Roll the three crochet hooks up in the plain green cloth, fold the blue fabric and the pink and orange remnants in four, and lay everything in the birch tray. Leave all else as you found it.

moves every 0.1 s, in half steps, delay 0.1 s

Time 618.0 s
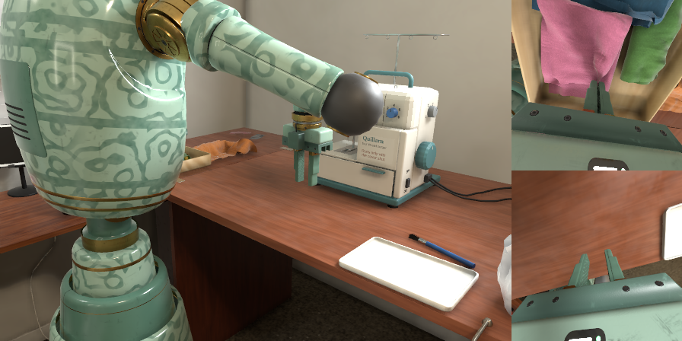C518 R531584480500600500565500424030e538527408 L435600579500600500573500569002e375513604

L502488499
L503482497
L506480495
L510482494
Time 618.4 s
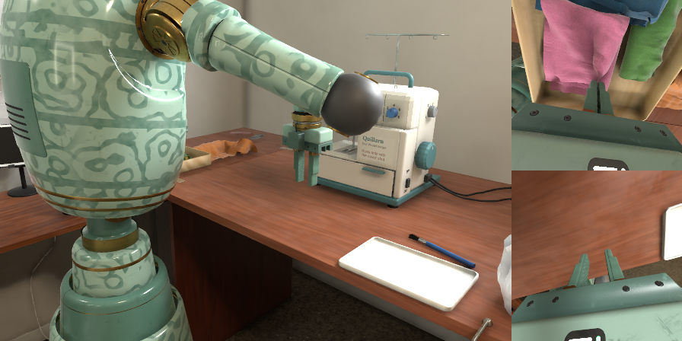C518 R531584480500600500565500424030e538527408 L436597579500600500573500569002e375511604

L515488493
L518494490
L518502487
L515510490
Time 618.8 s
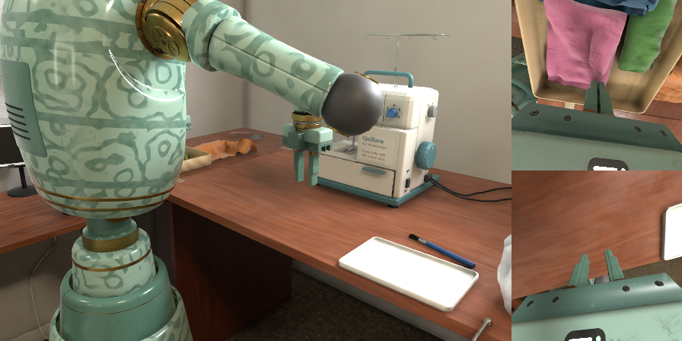C518 R531584480500600500565500424030e538527408 L439596577500600500573500569002e379512605

L512516492
L507514496
L503510497
hold
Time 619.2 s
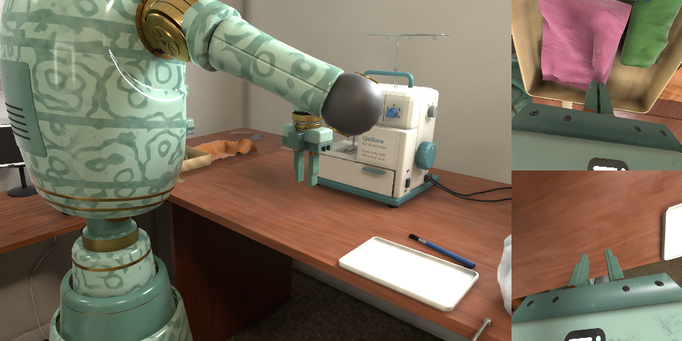C518 R531584480500600500565500424030e538527408 L441599576500600500573500569002e382514605

hold
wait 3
L503500503500500500522
L505502506
L509498508
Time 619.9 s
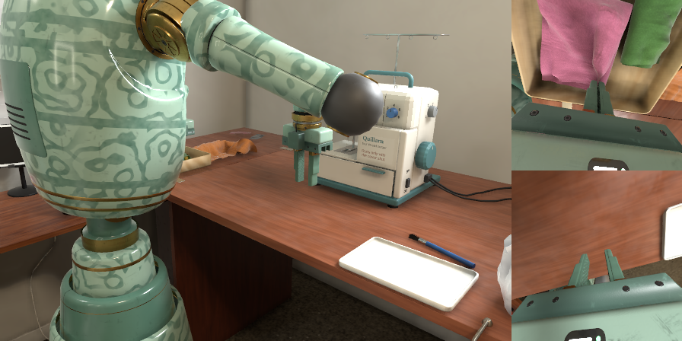C518 R531584480500600500565500424030e538527408 L442599576500600500573500569016e383514605

L511492509
L506486508
L503482503
L501480502
